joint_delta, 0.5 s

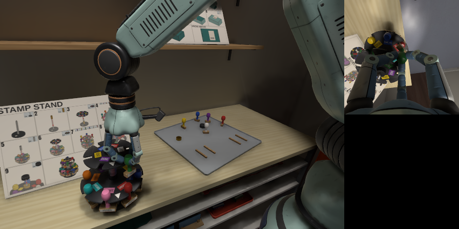R joints -37 22 103 -3 51 -85, 379 293 194, -2 1 -100, -56 83 2, 19, tips 0 -17 146, 16 9 145, -14 9 145. Torso joints 308. Base. Camera 21 451 493, 69 -60 -41, -65 -76 3

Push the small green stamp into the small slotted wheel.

R507515474491492472485t500509495i488493493m511493493 B500500500
